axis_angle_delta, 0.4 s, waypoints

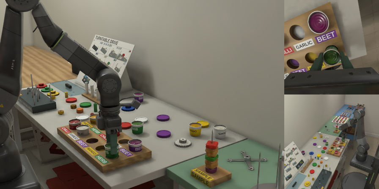R 404 -169 62, 0 0 -100, -15 -99 0, 47. Base. Camera -24 -1276 629, 42 85 -31, 89 -45 -2

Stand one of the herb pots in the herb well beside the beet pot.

position: 0.0 0.0 -1.2; rotation: -0.20 -0.98 -0.01 0.1; gripper: 4.4
base: 0.0 0.0 0.0
